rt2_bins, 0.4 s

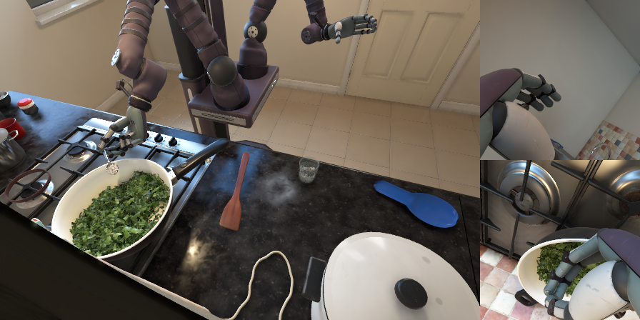R -66 -708 1118, -22 -98 -2, 6 1 -100, 0, tips 15 36 139, 23 47 140, 8 47 140, -9 36 58, -23 36 52. L 508 67 1180, 46 -88 9, -79 -46 -41, 114, tips 15 24 137, 21 -109 141, 4 -109 141, -13 -110 136, -28 -111 118. Camera 508 -1010 1587, -30 60 -74, 92 38 -7

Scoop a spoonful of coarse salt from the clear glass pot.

0 126 127 127 128 128 128 255 128 128 128 128 128 128 128 128 128 128 128 128 128 128 128 128 128 128 128 128 128 0 128 128 128 128 128 128 128 128 128 128 128 128 128 128 128
